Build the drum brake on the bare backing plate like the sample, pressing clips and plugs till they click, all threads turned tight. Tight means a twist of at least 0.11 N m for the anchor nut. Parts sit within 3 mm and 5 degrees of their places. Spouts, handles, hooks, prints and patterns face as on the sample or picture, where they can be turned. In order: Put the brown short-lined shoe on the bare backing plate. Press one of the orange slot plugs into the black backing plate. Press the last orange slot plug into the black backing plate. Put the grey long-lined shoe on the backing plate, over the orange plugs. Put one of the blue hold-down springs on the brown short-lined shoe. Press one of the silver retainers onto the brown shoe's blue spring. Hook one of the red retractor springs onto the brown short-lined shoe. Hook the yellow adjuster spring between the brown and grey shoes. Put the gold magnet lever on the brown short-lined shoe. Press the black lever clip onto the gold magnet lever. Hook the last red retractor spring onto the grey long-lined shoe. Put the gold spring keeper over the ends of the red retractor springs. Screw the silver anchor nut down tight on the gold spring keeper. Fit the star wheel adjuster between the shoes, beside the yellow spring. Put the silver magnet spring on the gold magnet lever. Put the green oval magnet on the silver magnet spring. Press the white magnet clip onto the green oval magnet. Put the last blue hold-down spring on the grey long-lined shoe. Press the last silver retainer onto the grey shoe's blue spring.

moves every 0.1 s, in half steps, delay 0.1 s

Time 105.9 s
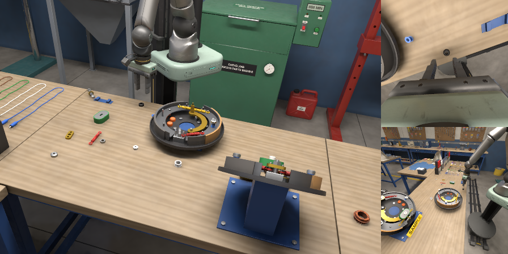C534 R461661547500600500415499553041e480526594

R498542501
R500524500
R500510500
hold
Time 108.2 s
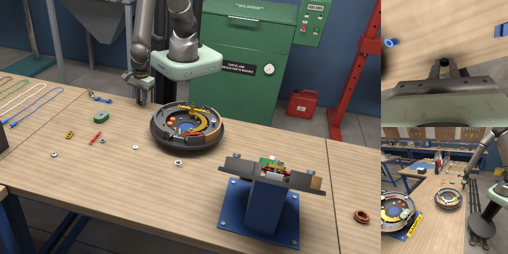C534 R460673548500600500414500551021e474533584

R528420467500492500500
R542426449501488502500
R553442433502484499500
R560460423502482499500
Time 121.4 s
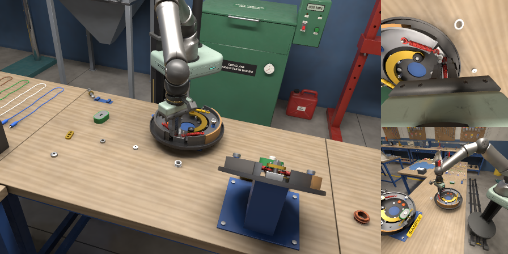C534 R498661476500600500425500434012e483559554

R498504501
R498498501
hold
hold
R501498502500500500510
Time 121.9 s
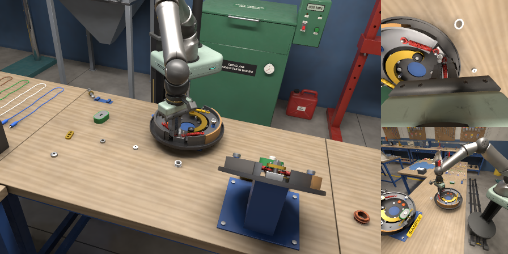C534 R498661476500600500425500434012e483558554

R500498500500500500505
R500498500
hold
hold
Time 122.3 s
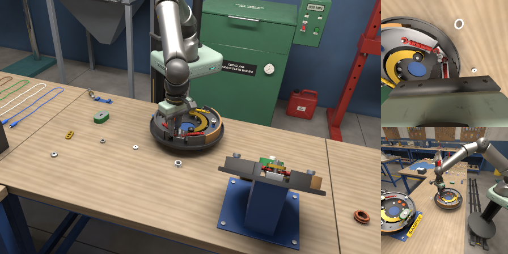C534 R498661476500600500425500434017e483558554

hold
R500478500
R498456504
R484454519
R471468534500502500500
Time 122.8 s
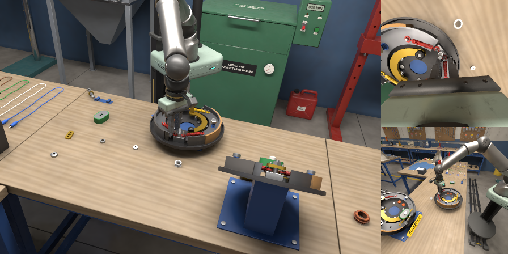C534 R498656477500600500425500434017e484555556

R467488537
R474506532500502500483
R483514520
R494512509
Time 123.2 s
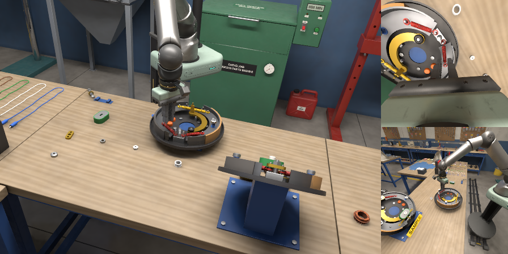C534 R491652484500600500424500435000e480549562

R498508501
R498504501
hold
R500500500
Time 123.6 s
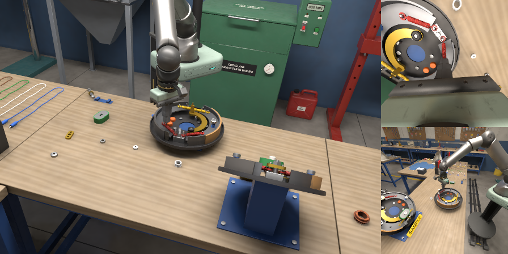C534 R491654485500600500424500435000e480549562

hold
R500508500
R500514500
R500518500
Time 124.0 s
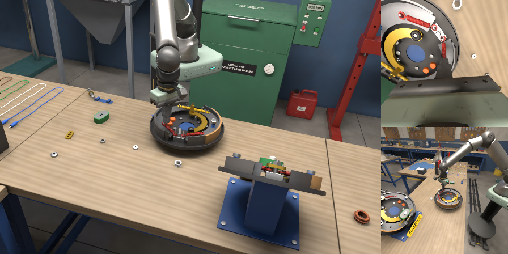C534 R491655485500600500424500435000e480549562

R500518500
R500518500
R500522500
R500530500
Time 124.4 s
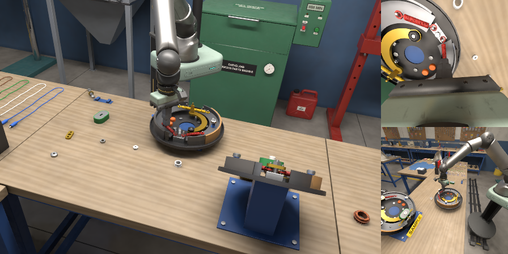C534 R491657485500600499424499435000e480550561

R500536500
R502536499
R502536499
hold
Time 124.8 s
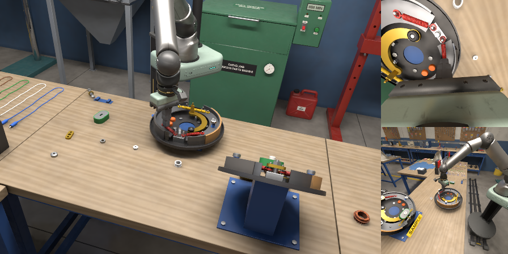C534 R490658485499600499424499435000e480551561

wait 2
R502520499
R502502499
R502484499e492496506
R502468499500500500516e494488512
R497468500
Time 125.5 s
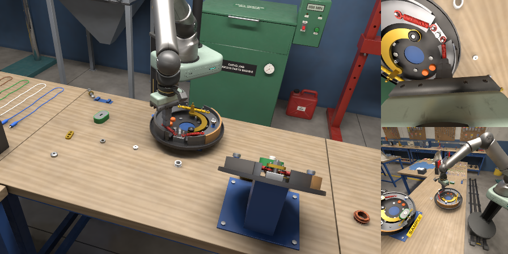C534 R491657485500600500424500435000e479551561

R500480500
R500492500
hold
hold
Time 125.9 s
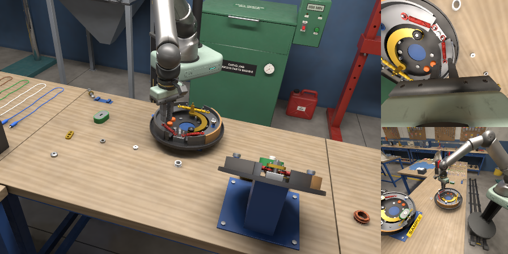C534 R490652485500600500424500435016e479548563

R500500500
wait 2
R504510495502500499500
R510522490502500496500
R510532487502500496500
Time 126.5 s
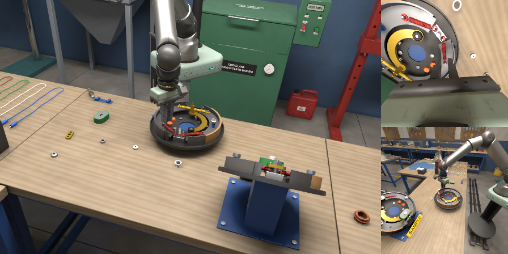C534 R491653485501600501424501435016e479549562

R507532490503500498500
R505528494502500499500
R502516499
R501506502
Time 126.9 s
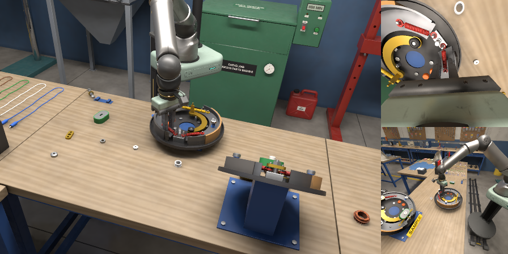C534 R493660483502600502424503435016e479554558

R500502500
hold
hold
R500500500500500500491
hold
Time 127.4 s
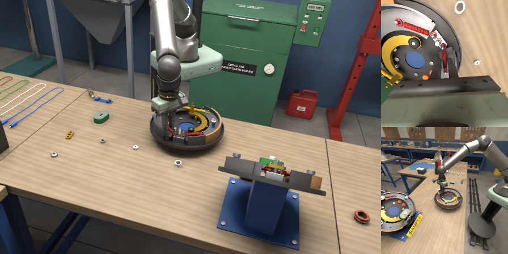C534 R493660483502600502424503435016e479554558

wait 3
R500500500500500500497
R500500500500500500497
R500500500500500500497
R500500500500500500497
R500500500500500500497
R500500500497500502497
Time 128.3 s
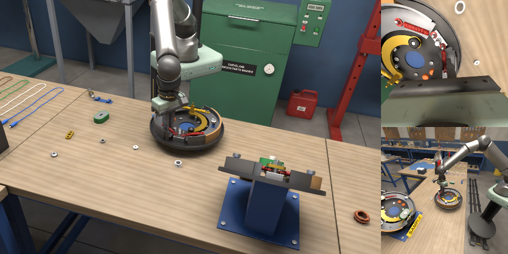C534 R493660483502600502424503435010e479554558

R500500500496500505497
R500500500495500506500
R502500499495500506500
hold
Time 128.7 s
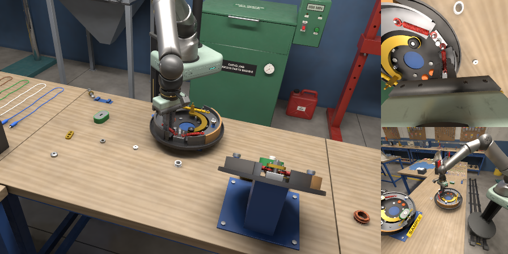C534 R493660483499600499424498435010e481553559

hold
R500500500
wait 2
R500500500500502500506
hold
